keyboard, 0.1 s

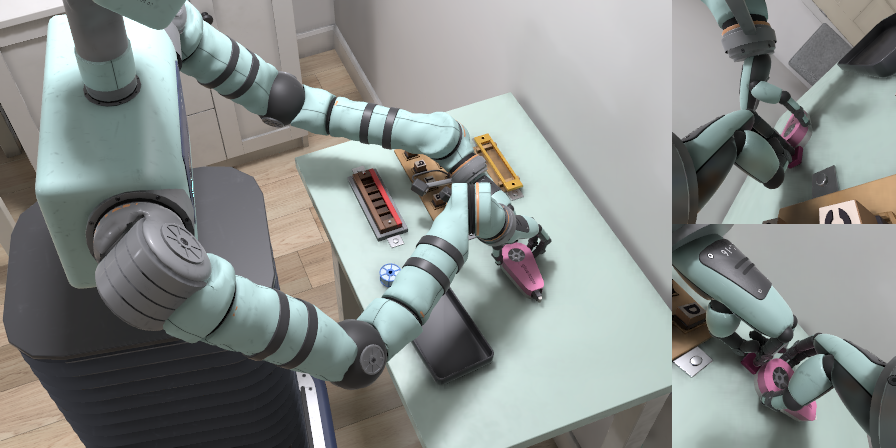R 226 1135 824, 0 100 0, 94 0 34, 45, tips 13 11 105, 18 68 105, 3 69 105. L 215 1144 859, 31 88 -37, -56 48 67, 0, tips 18 -37 67, 14 -42 105, 6 -36 63. Base. Camera 1959, -5 78 62, 100 6 0

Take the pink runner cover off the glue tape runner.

R> r1 x15
